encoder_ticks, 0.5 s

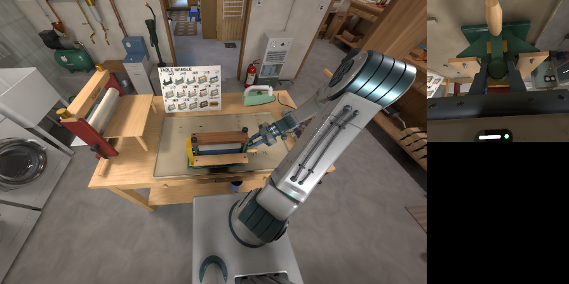R joints 47 35 16 119 33 58 -148, 421 -86 127, 0 70 -71, -100 -1 -1, 29. Torso joints 600. Base. Camera -4 145 741, 59 -4 -81, -7 -100 0
2588,2452,2235,3404,2422,2702,361,29,600,0,0,2048

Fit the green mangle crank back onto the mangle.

2582,2449,2241,3415,2429,2692,363,19,600,0,0,2047
